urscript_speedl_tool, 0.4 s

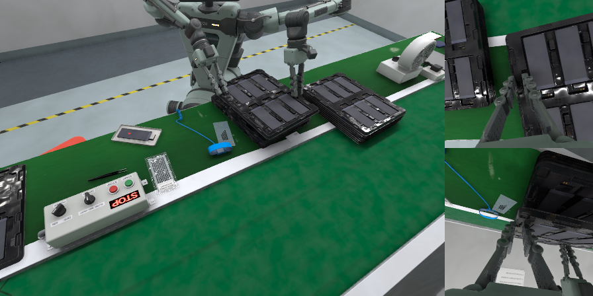R 6 521 753, 44 64 -63, 81 1 58, 16. L 301 520 752, 20 94 -27, -82 1 -58, 16. Camera 631, 2 76 66, 100 -2 0

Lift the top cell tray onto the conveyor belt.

speedl(in_tool([-0.098, -0.063, 0.110, 0.03, -0.06, 0.05]), a=5) # right
rq_move(255) # right
speedl(in_tool([0.153, 0.072, 0.049, -0.02, 0.04, 0.04]), a=5) # left
rq_move(255) # left
